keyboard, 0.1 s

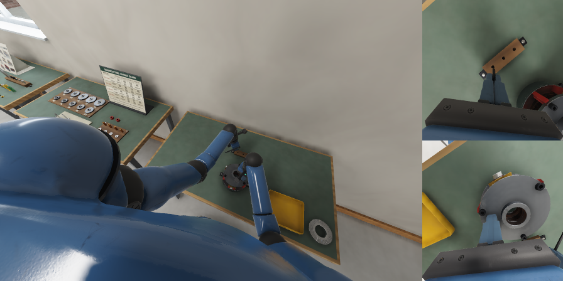R 192 798 293, 0 100 0, -78 0 62, 0. L 168 820 511, 28 96 7, 29 -1 -96, 6. Base. Camera 1759, 0 82 58, 100 0 0

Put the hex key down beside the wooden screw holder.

L> f8 x5
